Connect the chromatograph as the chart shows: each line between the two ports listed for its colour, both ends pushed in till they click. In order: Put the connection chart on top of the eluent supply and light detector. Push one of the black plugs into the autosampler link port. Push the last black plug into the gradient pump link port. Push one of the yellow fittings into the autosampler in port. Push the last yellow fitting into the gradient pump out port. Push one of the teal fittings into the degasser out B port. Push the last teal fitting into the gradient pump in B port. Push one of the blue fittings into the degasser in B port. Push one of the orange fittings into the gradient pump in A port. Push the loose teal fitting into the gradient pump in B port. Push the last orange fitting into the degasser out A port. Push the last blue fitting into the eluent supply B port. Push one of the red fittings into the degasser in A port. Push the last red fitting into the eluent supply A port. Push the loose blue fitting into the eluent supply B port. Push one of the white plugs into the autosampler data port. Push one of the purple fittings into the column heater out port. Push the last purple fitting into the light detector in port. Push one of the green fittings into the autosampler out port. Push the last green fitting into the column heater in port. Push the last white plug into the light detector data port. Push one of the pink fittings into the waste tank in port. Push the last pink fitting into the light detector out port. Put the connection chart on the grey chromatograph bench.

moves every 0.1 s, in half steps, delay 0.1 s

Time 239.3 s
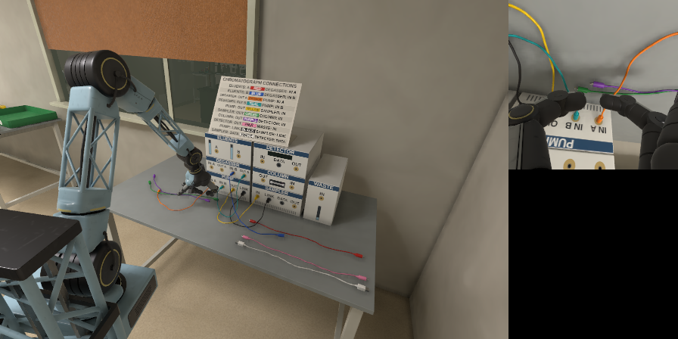C527 R439670517511592537402502522018t500478658i530625657m500519660r470625657e397521419

R378488522498482507500e463496488
R380492536498480507500e470502502
R385498548500480506500
R386504552500480506500
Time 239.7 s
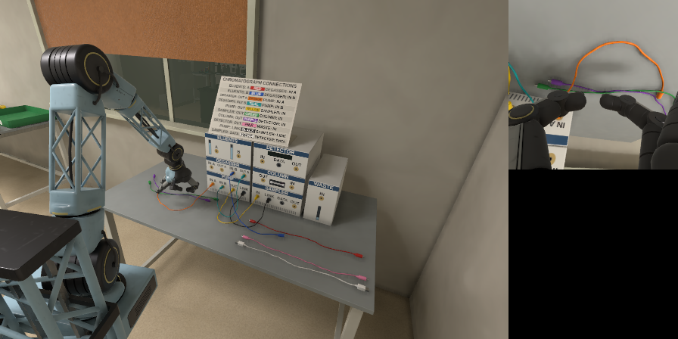C527 R414668522502593537400499509018t500478658i530625657m500519660r470625657e390521419

R388508558501480507500
R393514560501480507500
R401524560501482507500
R410530555500484506500e484532554
